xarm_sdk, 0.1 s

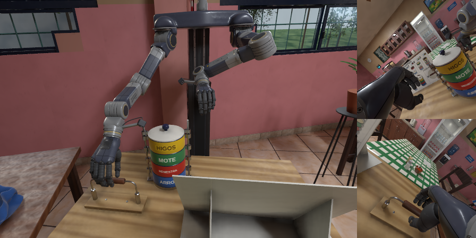R 691 -408 110, 9 -1 -100, 98 -20 9, 36, tips 15 21 124, 21 72 125, 4 72 125, -12 73 122, -28 75 109. L 450 -68 242, 49 -2 -87, -87 7 -49, 20, tips 15 -30 124, 21 -65 125, 5 -64 126, -12 -65 121, -28 -67 109. Base. Camera 1220 -198 529, -92 3 -38, 5 100 -4
right.set_servo_cartesian([690.7, -407.8, 109.7, 174.8, -0.5, 78.4])
right.set_gripper_position(318)
right.move_thumb(14.9, 21.2, 124.1)
right.move_index(21.2, 72.0, 125.3)
right.move_middle(4.3, 72.2, 125.2)
right.move_ring(-12.4, 72.8, 121.8)
right.move_little(-27.9, 74.7, 109.1)
left.set_servo_cartesian([449.6, -67.8, 241.6, -150.4, 0.7, -93.9])
left.set_gripper_position(175)
left.move_thumb(15.2, -29.7, 124.3)
left.move_index(21.4, -64.8, 125.4)
left.move_middle(4.5, -64.2, 125.5)
left.move_ring(-12.4, -65.2, 121.1)
left.move_little(-27.7, -67.1, 109.2)
base.move(0.0, 0.0, 0.0)

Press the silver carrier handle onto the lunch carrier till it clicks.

right.set_servo_cartesian([690.9, -407.6, 109.9, 174.8, -0.5, 78.3])
right.set_gripper_position(305)
right.move_thumb(15.0, 23.8, 124.1)
right.move_index(21.1, 69.6, 125.3)
right.move_middle(4.4, 69.7, 125.2)
right.move_ring(-12.4, 70.3, 121.8)
right.move_little(-27.9, 72.3, 109.1)
left.set_servo_cartesian([449.3, -67.8, 241.7, -150.4, 0.7, -93.9])
left.set_gripper_position(180)
left.move_thumb(14.9, -29.0, 124.5)
left.move_index(21.4, -64.8, 125.8)
left.move_middle(5.0, -63.7, 125.6)
left.move_ring(-12.4, -65.2, 121.2)
left.move_little(-27.7, -66.6, 109.2)
